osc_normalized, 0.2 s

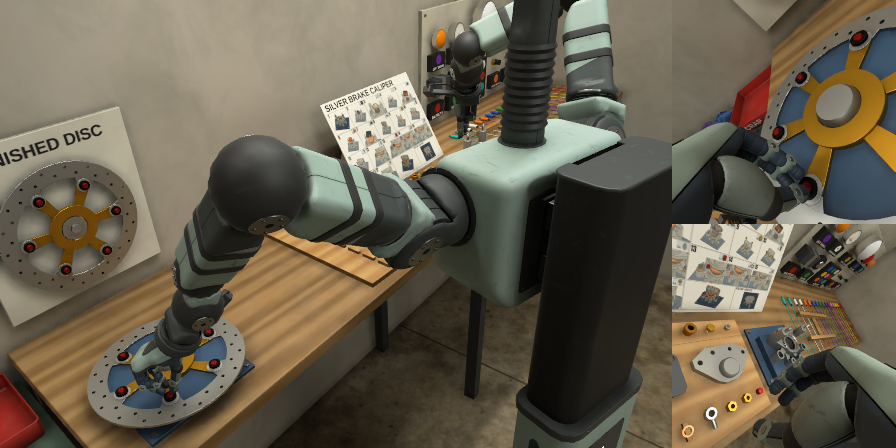R 454 -298 1072, 0 0 -100, 62 -79 0, 23, tips 13 21 104, 20 58 105, 5 57 105, -9 34 55. L 249 557 913, -1 0 -100, -67 -74 1, 3, tips 13 -31 105, 20 -47 106, 6 -47 105, -9 -34 56. Base. Camera -409 618 1511, 75 -45 -49, -55 -83 -8

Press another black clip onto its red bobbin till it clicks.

[0.001, 0.002, 0.000, 0.000, 0.000, 0.000, 0.42, 0.000, 0.000, 0.000, 0.000, 0.000, 0.000, 0.000, 0.000, 0.000, 0.000, 0.000, 0.000, 0.000, 0.001, -0.006, 0.000, 0.000, 0.000, 0.92, 0.000, 0.000, 0.000, 0.000, 0.000, 0.000, 0.000, 0.000, 0.000, 0.000, 0.000, 0.000, 0.000, 0.000, 0.000]
